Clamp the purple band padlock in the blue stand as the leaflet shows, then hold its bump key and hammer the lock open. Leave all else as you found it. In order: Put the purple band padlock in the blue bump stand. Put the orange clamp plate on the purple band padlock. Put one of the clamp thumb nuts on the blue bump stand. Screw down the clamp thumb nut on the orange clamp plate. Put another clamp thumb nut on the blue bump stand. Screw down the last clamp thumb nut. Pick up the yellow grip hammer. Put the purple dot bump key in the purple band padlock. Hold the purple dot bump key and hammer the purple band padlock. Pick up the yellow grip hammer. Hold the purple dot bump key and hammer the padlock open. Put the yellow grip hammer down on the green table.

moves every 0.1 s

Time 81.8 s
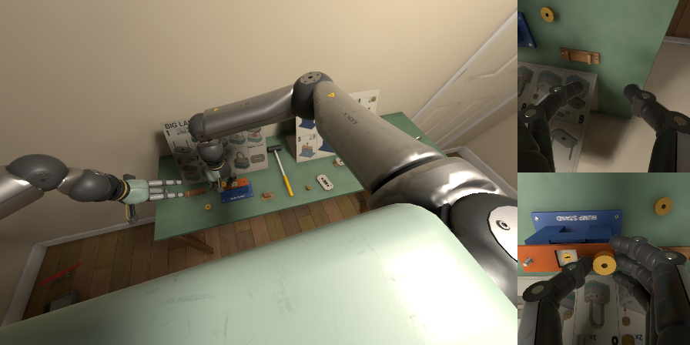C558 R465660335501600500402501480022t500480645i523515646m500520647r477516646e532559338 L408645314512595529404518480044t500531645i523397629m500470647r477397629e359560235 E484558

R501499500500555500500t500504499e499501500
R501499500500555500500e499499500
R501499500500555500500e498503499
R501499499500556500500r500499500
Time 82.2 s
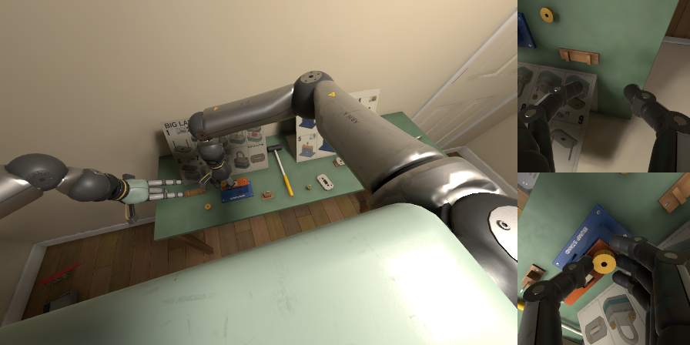C558 R465660336501600500420501559021t500481645i523515646m500520647r477516646e532560338 L408645314512595529404518480044t500531645i523397629m500470647r477397629e359561235 E484558

R502500499501555500500
R502500499501551500500t500503499e502511499
R501499499500533500500t500502499
R501499500r500501500
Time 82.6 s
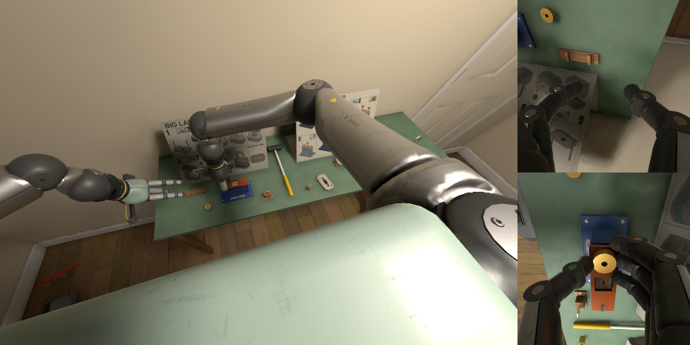C558 R465659336500600500467500594021t500481645i523515646m500520647r477515646e534564337 L408645314512595529404518480044t500531645i523397629m500470647r477397629e359560235 E484558

R501500500500502500500
hold
Rt500504499
R501499499500499500500t500503499m500498500r500499500
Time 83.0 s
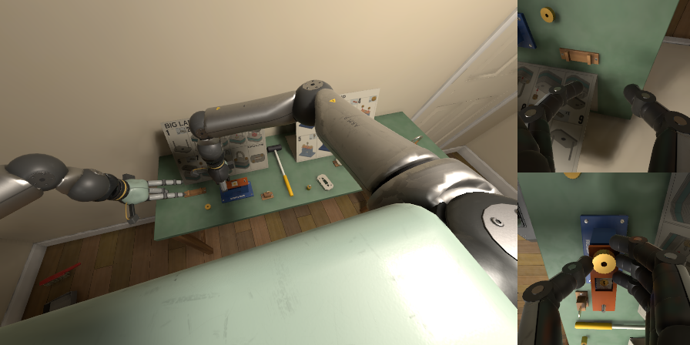C558 R465659336501600500467500595021t500480645i523515646m500519647r477516646e533564337 L408645314512595529404518480044t500531645i523397629m500470647r477397629e359560235 E484558

R501499499500494500500t500501500m500499500r500499500
R501499499500486500500t500499500m500501500r500501500
R501499499500469500500i500501500
R501499499500454500500t500499500i500502500m500501500r500502500
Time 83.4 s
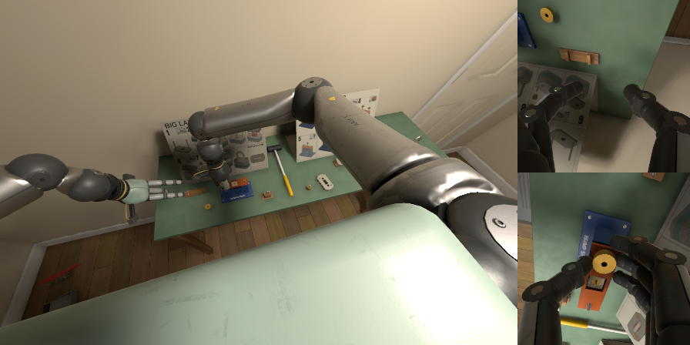C558 R465659336501600500437501578023t500479645i523516646m500521647r477517646e533563337 L408645314512595529404518480044t500531645i523397629m500470647r477397629e359560235 E484558

R502499499500448501500t500498500i500502500m500501500r500502500
R502499499500446501500t500496500i500504500m500503500r500504500e495484501
R502499499500445500500t500495500i500504500m500504500r500504500
R501499499500445500500t500497500i500505500r500504500
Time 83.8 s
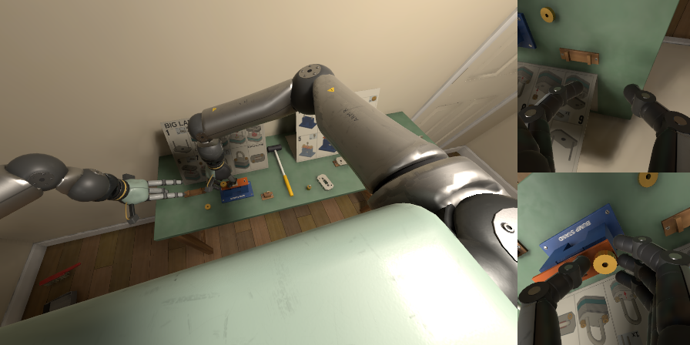C558 R465659336501600500400501508030t500475645i523520646m500524647r477521646e531556338 L408645314512595529404518480044t500531645i523397629m500470647r477397629e359560235 E484558

R501499499500447501500i500504501m500501500r500503501e492485500
R501499499500446501500i500503501
R501499499500446500500r500502501
R501499499499445500500r500501500
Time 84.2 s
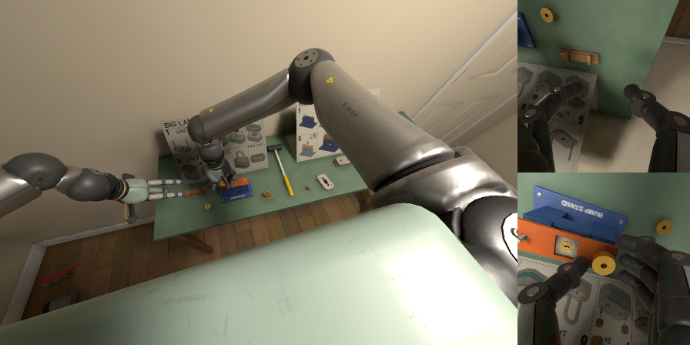C558 R465659336501600500426501433032t500475645i523523647m500524647r477523647e528549337 L408644314512595529404518480044t500531645i523397629m500470647r477397629e359560235 E484558

R501499499499447500500i500501500e489483496
R501499499500446501500
R501499499500446501500
R502500499500446500500e488485494
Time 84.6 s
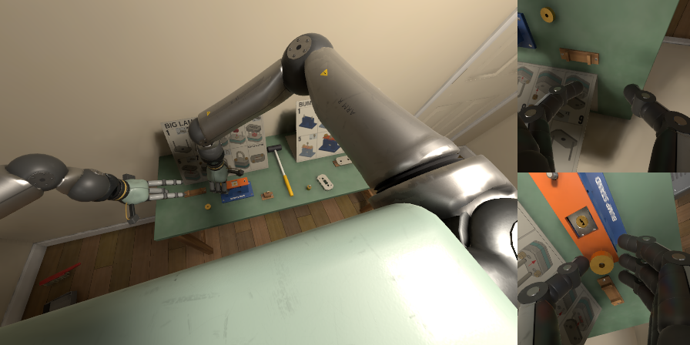C558 R465659336501600500497500400032t500475645i523524647m500524647r477524647e525542336 L408645314512595529404518480044t500531645i523397629m500470647r477397629e359560235 E484558

R502499499500446501500
R502499499500445501500e495492497
R502499499500446501500e500501500
R502499500500446500500e498500499
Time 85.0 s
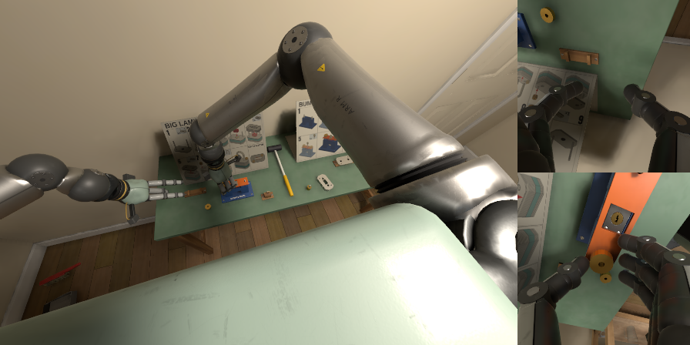C558 R465659336500600500572500431032t500475645i523524647m500524647r477524647e523538334 L409645314512595529404518480044t500531645i523397629m500470647r477397629e359560235 E484558

R502499500500446500500e496498498
R501499499500446501500e499503500
R501499499500446501500e501504501
R501499500500447501500e500501500
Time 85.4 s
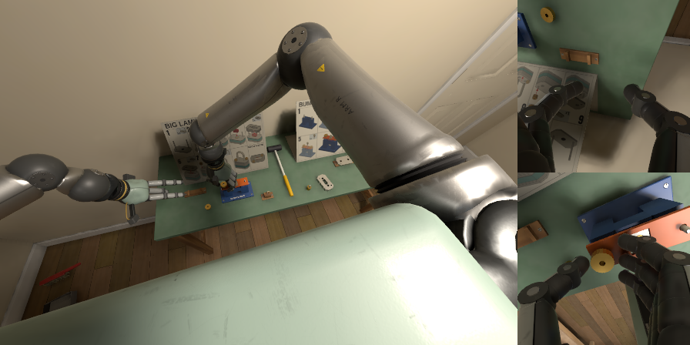C558 R465659336501600500600499504032t500475645i523524647m500524647r477524647e522538334 L409645314512595529404518480044t500531645i523397629m500470647r477397629e359560235 E484558

R501499500500445501500e498500499
R501499499500446500500e497502499
R501499499500445500500e497502499
R501500499500446501500e498499499
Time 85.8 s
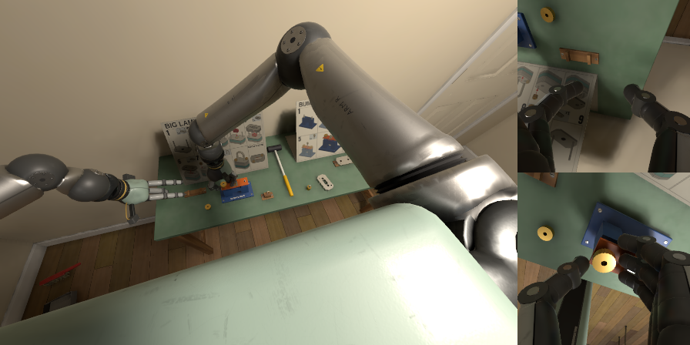C558 R465659336501600500565500576032t500475645i523524647m500524647r477524647e522538334 L408645314512595529404518480044t500531645i523397629m500470647r477397629e359560235 E484558

R502500499500445501500
R502499499500449501500
R501499499500469500500
R501499499500489500500
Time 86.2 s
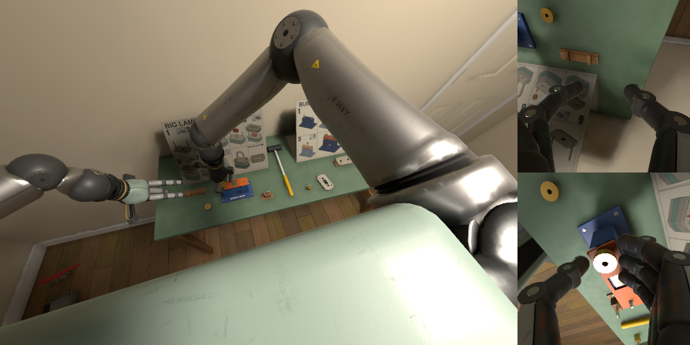C558 R465659336501600500512500599031t500475645i523524647m500524647r477524647e519534332 L408645314512595529404518480044t500531645i523397629m500470647r477397629e359560235 E484558

hold
hold
hold
hold
Rt500504500i500496500m500496500r500496500
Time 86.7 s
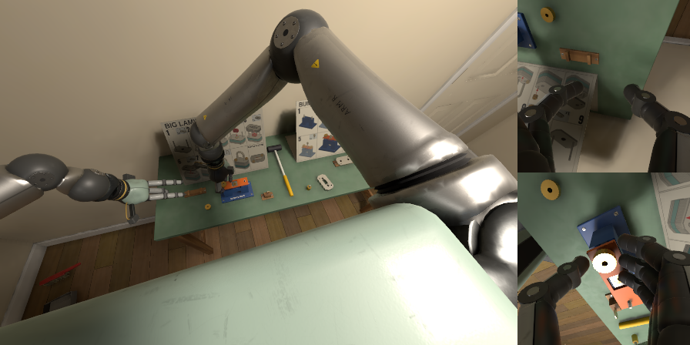C558 R465659336501600500512500599031t500475645i523524647m500524647r477524647e519534332 L408645314512595529404518480044t500531645i523397629m500470647r477397629e359560235 E484558

Rt500505500i500495500m500494500r500495500
Rt500505500i500495500r500495500
Rt500503499i500499499m500498499r500498499
Rt500507498i500497499m500496499r500497499
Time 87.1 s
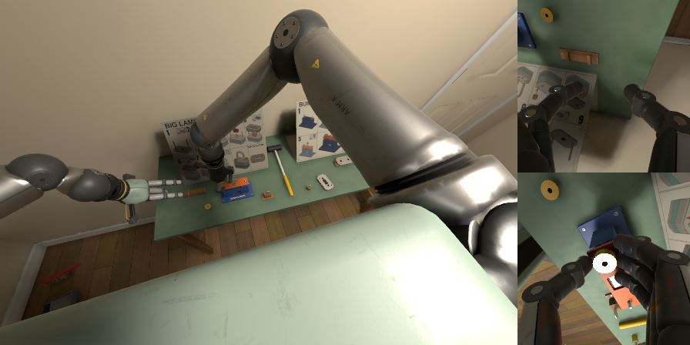C558 R465659336501600500512500599023t500480645i523519646m500520647r477518646e519534332 L408645314512595529404518480044t500531645i523397629m500470647r477397629e359560235 E484558

Ri500498499
R501499499500513500500t500504499m500497499
R501499499500535500500m500496499
R502499500500549500500t500504499i500498500m500494499r500498500
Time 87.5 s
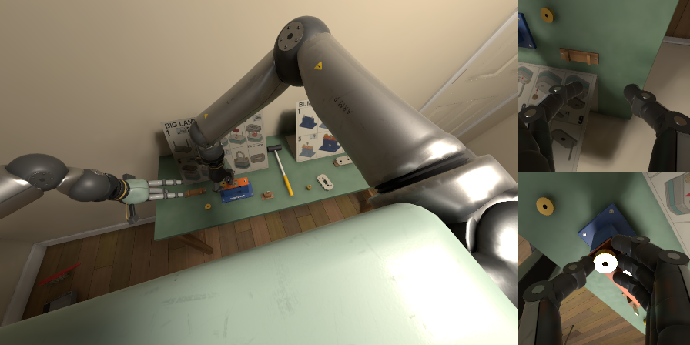C558 R465659336501600500544500590021t500482644i523517646m500520647r477517646e521536333 L409645314512595529404518480044t500531645i523397629m500470647r477397629e359560235 E484558

R502499500501554500500
R501499500501555500500t500505499i500498500
R502500500500555499500t500506498r500498500
R502500500500556499500t500505499r500499500
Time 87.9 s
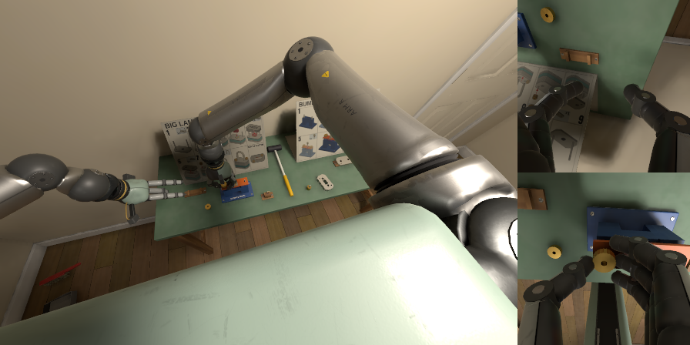C558 R465659336501600500596499528020t500481645i523515646m500519647r477515646e526544336 L409645315512595529404518480044t500531645i523397629m500470647r477397629e359560235 E484558

R502499500500555500500t500503499i500501501m500496499r500501500
R502499500500556500500t500502499m500497499
R503500500500555499500
R503500499501554499500t500502499i500501500m500498499r500501500
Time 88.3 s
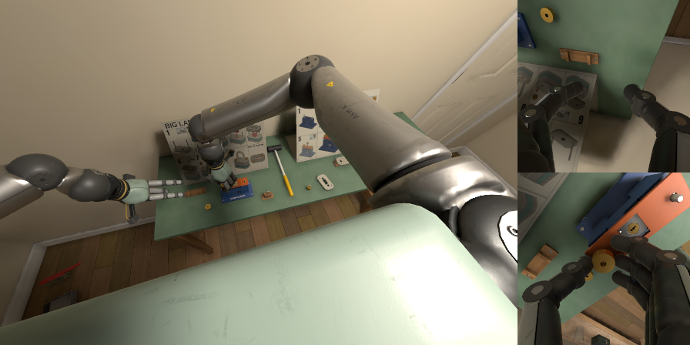C558 R465659336501600500585499447021t500480645i523516646m500519647r477516646e530552337 L409645314512595529404518480044t500531645i523397629m500470647r477397629e359560235 E484558

R502500499501555500500
R502500499500555500500
R502499499500555500500t500505499i500499500
R502499499500556500500t500506499m500497500r500499500e498506499
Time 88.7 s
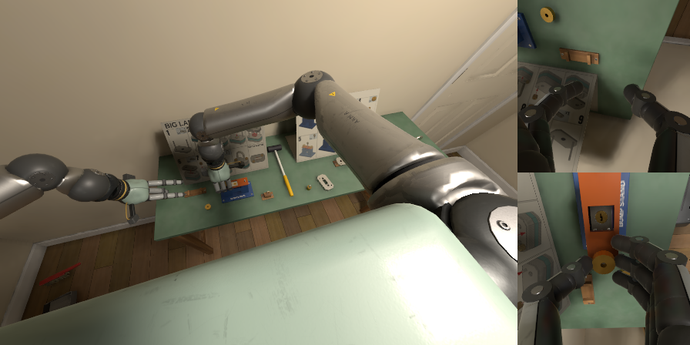C558 R465660336500600500518500402021t500480645i523517646m500519647r477516646e533559338 L409645314512595529404518480044t500531645i523397629m500470647r477397629e359560235 E484558

R501500499500555500500t500506498m500497499e497501499
R501499498500555500500e496500499
R501499498500555500500t500503499e497502499
R501499498500555500500i500501500m500497499r500501500e497497500
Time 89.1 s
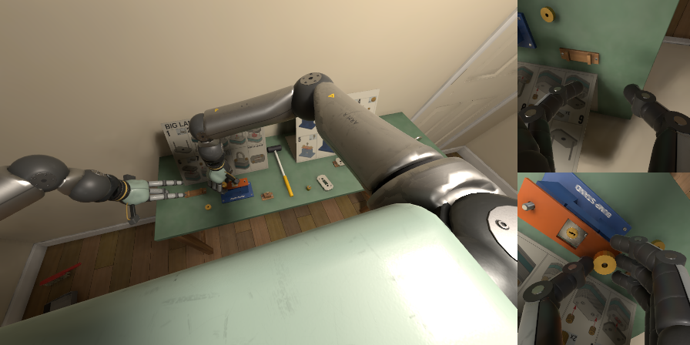C558 R465660336501600500439501421021t500481645i523516646m500519647r477515646e532560337 L408646314512595529404518480044t500531645i523397629m500470647r477397629e359560235 E484558

R501499498500554500500t500502499
R501499499500554500500e497502499
R501499499500556500500e497498499
R501499499500556500500t500503499e498497500
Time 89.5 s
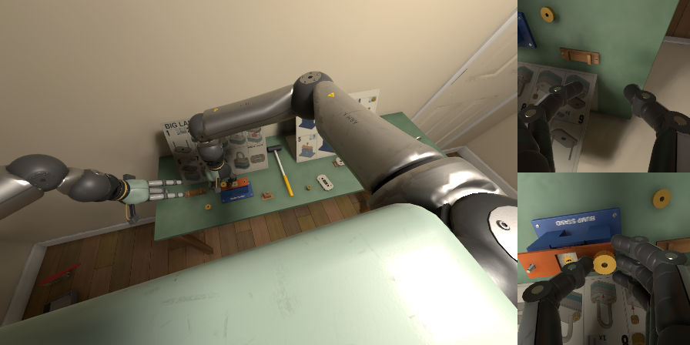C558 R465660335501600500400501491021t500480645i523517646m500520647r477516646e532559337 L408645314512595529404518480044t500531645i523397629m500470647r477397629e359560235 E484558

R501499499500554500500t500504499i500499500m500496499r500499500e500500500
R501499500500555500500t500505499e498503499
R501499500500556500500
R502499500500556500500t500504499e502512499
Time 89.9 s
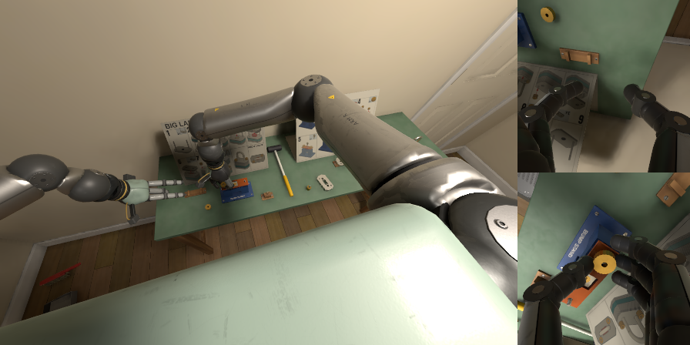C558 R465660336501600500427501568021t500481645i523516646m500520647r477515646e532561337 L408645314512595529404518480044t500531645i523397629m500470647r477397629e359560235 E484558

R502500500500556500500
R502499500501542500500t500502499i500501500m500497499r500501500
R502499500501521500500
R502500500500505500500
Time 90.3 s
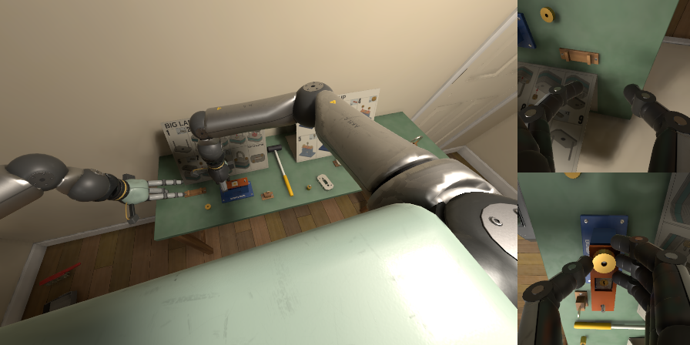C558 R465660336501600500467500594022t500480645i523517646m500520647r477516646e534565337 L408645314512595529404518480044t500531645i523397629m500470647r477397629e359560235 E484558

hold
Rt500504499
R501499499500497500500t500502500m500498500
R501499499500491500500t500499500m500499500
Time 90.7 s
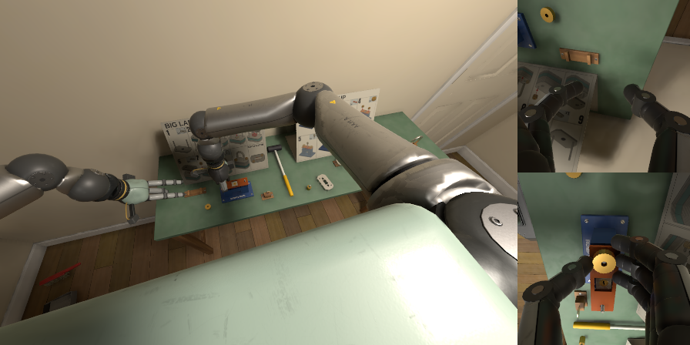C558 R465660336501600500464500593022t500480645i523517646m500520647r477516646e534565337 L408645314512595529404518480044t500531645i523397629m500470647r477397629e359560235 E484558

R501499499500479500500m500501500e496487501
R501499499500463500500t500499500i500501500r500501500e491477501
R501499499500452500500t500499500i500502500m500502500r500502500
R501499499500449501500t500498500i500502500m500502500r500503500e494482500
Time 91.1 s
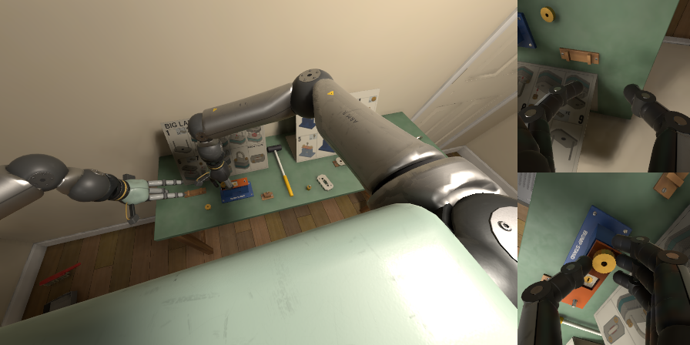C558 R465660336501600500419501558025t500478645i523518646m500521647r477517646e531558338 L408645314512595529404518480044t500531645i523397629m500470647r477397629e359560235 E484558

R501500498500448501500t500495500i500505500m500504500r500505500
R501499499500449500500t500495500m500504500
R502499499500449500500t500497500i500504500m500502500r500504500
R501499499499449501500
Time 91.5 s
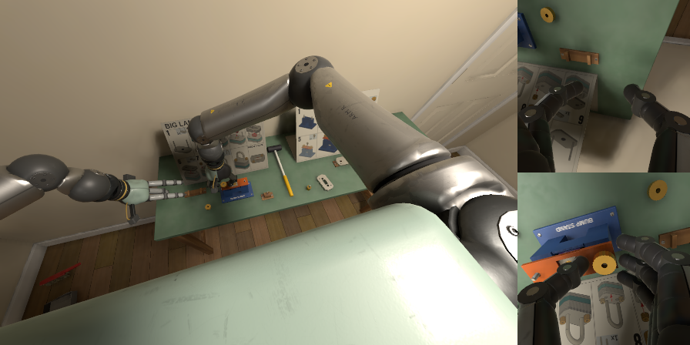C558 R465660336501600500401501486032t500474645i523522646m500525647r477522646e529552337 L408645314512595529404518480044t500531645i523397629m500470647r477397629e359560235 E484558

R501499499500448501500i500502500
R502499499500447500500
R502499499500448500500
R501500499500450500500
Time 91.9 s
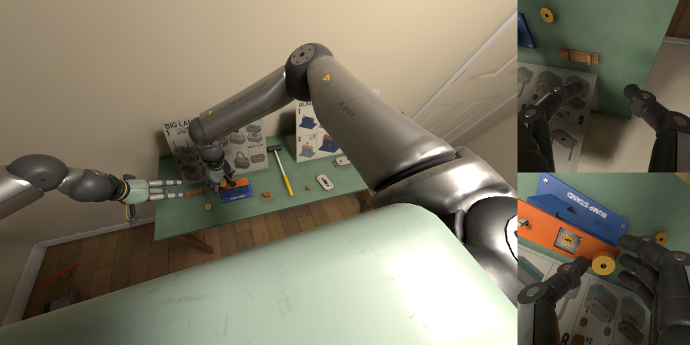C558 R465660336501600500440501420032t500474645i523524646m500525647r477523646e527546337 L408645314512595529404518480044t500531645i523397629m500470647r477397629e359560235 E484558

R501499499500449501500r500501501e488484494
R501499499500449501500
R502499499500450500500
R502499499500450500500
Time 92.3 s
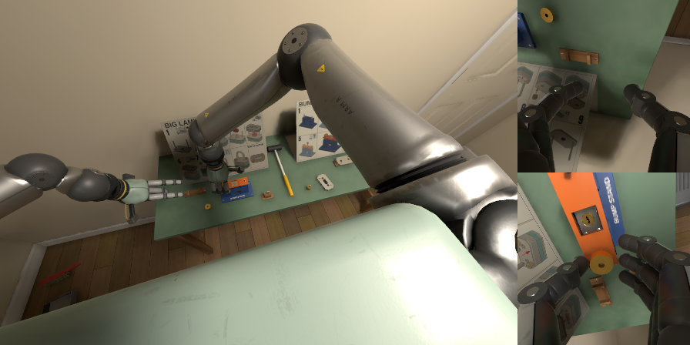C558 R465659336501600500513500401032t500474645i523524646m500525647r477524647e522539334 L408645314512595529404518480044t500531645i523397629m500470647r477397629e359560235 E484558

R502499500500448501500e498498499
R501499499500449501500e503504502
R502500499500449500500e499502500
R502500500500449500500e497502499
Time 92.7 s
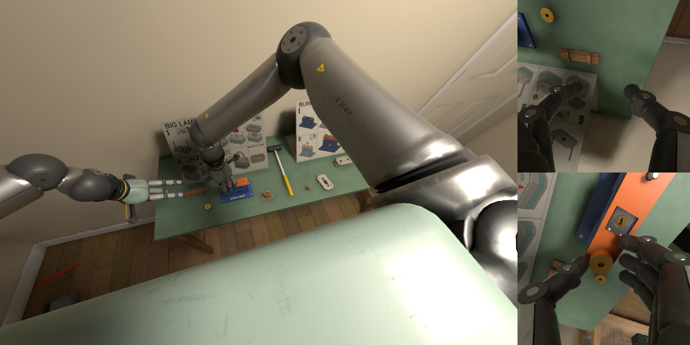C558 R465660336501600500579500439032t500474645i523524646m500525647r477524647e522538334 L408645314512595529404518480044t500531645i523397629m500470647r477397629e359560235 E484558

R501499500500449500500e499504500
R501499500500449501500e500502500
R502500502500448501500m500497499e500500500
R502499500500447500500e499502500
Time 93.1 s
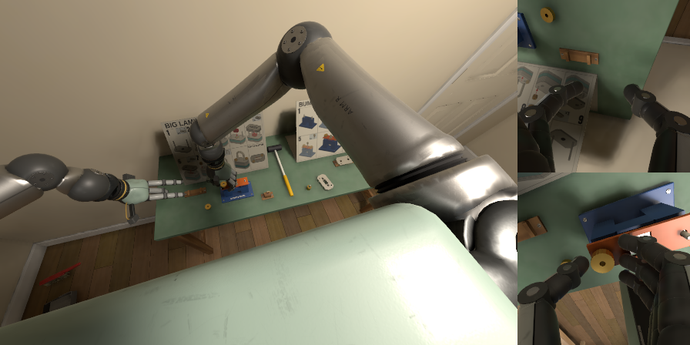C558 R465660336501600500599499511032t500474645i523524646m500524647r477524647e522538334 L408645315512595529404518480044t500531645i523397629m500470647r477397629e359560235 E484558

R501499499500459500500
R501500499500480500500
R501499499
hold
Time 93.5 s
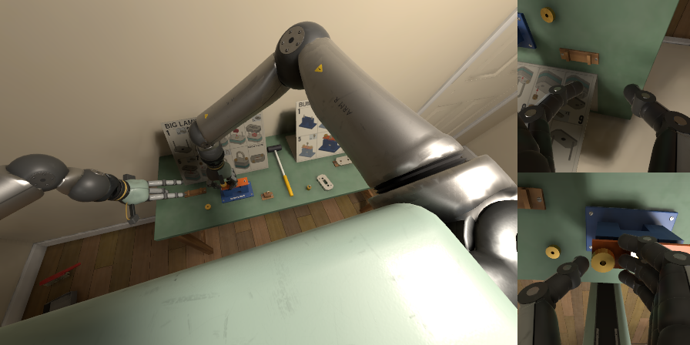C558 R465660336501600500593499538031t500474645i523524646m500524646r477524647e521538334 L408645315512595529404518480044t500531645i523397629m500470647r477397629e359560235 E484558

hold
hold
Rt500502500i500499500m500499500r500497499
Rt500505500i500495500m500496500r500494500
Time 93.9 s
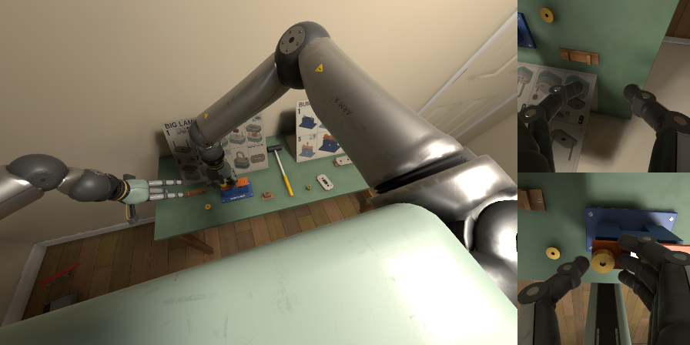C558 R465660336501600500593499537030t500475645i523523646m500523646r477523647e521538334 L408645314512595529404518480044t500531645i523397629m500470647r477397629e359560235 E484558

Rt500505500
Rt500505500i500496500m500496500r500495500
Rt500504500i500496500m500496500
Rt500504499i500499500m500499500r500498499
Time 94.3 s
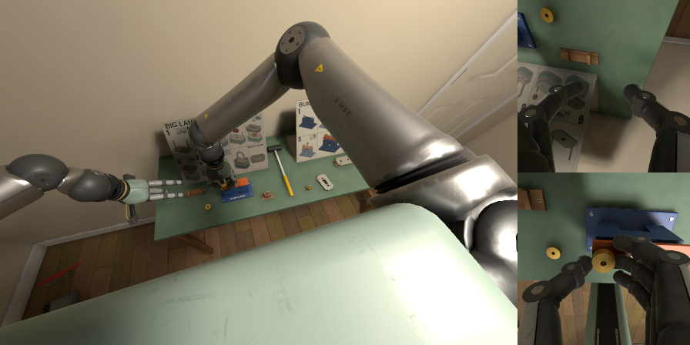C558 R465660336501600500593499537022t500479645i523518646m500519646r477517647e522538334 L409645314512595529404518480044t500531645i523397629m500470647r477397629e359560235 E484558

Rt500508497i500498499m500498499r500497499
Rt500511495i500497498m500496498r500496498
R502499499500504501500t500509497i500497499
R502499499500522500500t500509497i500497499m500494498r500497499
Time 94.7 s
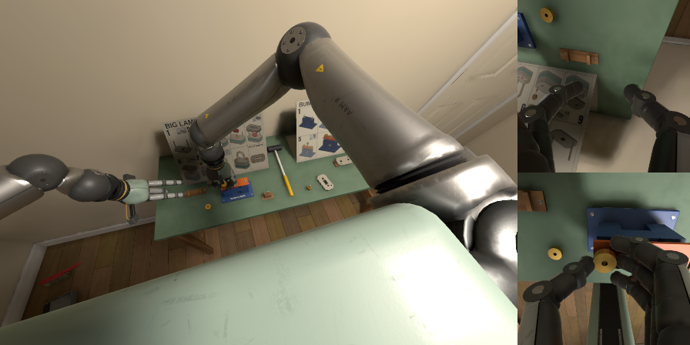C558 R465660336500600500595500531020t500482644i523515645m500520646r477513645e522538334 L409645314512595529404518480044t500531645i523397629m500470647r477397629e359560235 E484558

R503499500500542500500t500509497i500497500m500493499r500497500
R503499500500551500500
R503499500500553500500i500499500r500499500
R503499499500553499500t500508497m500494498
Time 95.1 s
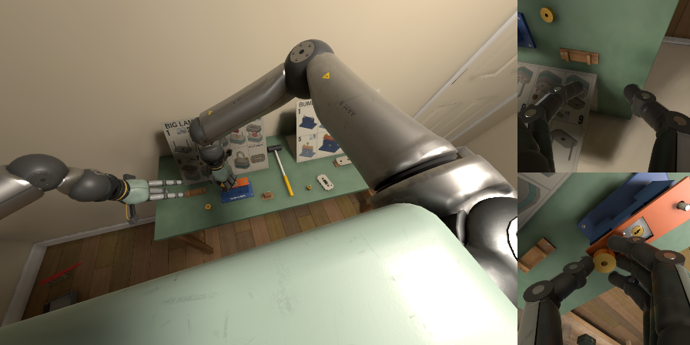C558 R465660336500600500591500458020t500481644i523513645m500519647r477511645e527545336 L409645314512595529404518480044t500531645i523397629m500470647r477397629e359560235 E484558

R503499499500553499500t500506498i500501501m500496499r500501501
R503499499500553499500i500502501r500502501
R503499499501553500500t500505499
R503499498501552500500i500502500
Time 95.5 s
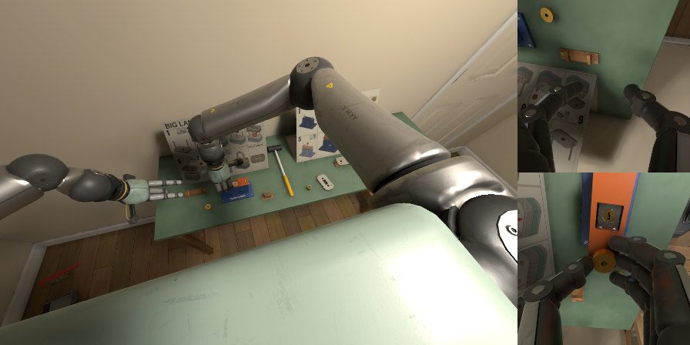C558 R465660336500600500533500406021t500481645i523515646m500519647r477513646e530553337 L409645314512595529404518480044t500531645i523397629m500470647r477397629e359560235 E484558

R503499498500553500500t500504499m500497499r500501500e504514500
R503499499499552500500r500502500
R502500498500553500500i500501500m500498499
R502500498500554499500t500504498e499510499
